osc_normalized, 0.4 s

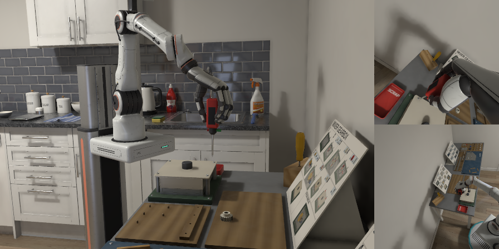R 589 -28 253, 0 -1 -100, 86 50 -1, 35, tips 22 38 176, 30 95 178, 6 94 178, -17 88 173, -39 91 155. Base. Camera 1460 -1108 471, -67 72 -17, 74 68 -2

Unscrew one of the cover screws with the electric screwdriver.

[0.003, 0.015, -0.007, 0.000, 0.000, 0.000, 0.70, 0.000, 0.000, 0.000, 0.000, 0.000, 0.000, 0.000, 0.000, 0.000, 0.000, 0.000, 0.000, 0.000, 0.000, 0.000, 0.000, 0.000, 0.000]
